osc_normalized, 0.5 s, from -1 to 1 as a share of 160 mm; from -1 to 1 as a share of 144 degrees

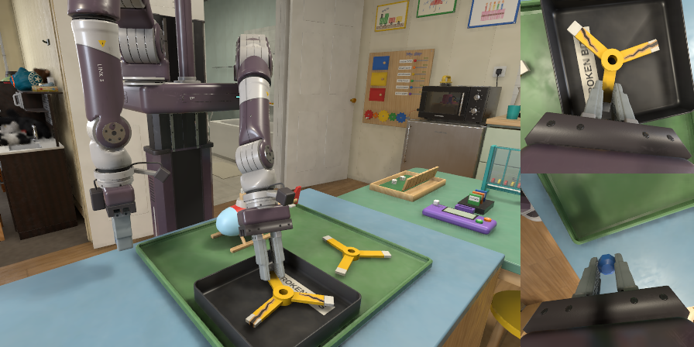R 326 -365 68, 0 0 -100, 99 -15 0, 27. L 566 -172 35, 44 -17 -88, -35 -94 0, 19. Base. Camera 930 -516 380, -73 62 -29, 65 76 1

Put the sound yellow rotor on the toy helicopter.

[0.000, 0.000, 0.000, 0.000, 0.000, 0.000, 0.99, 0.003, 0.003, 0.083, 0.000, 0.000, 0.000, 0.11, 0.000, 0.000, 0.000]
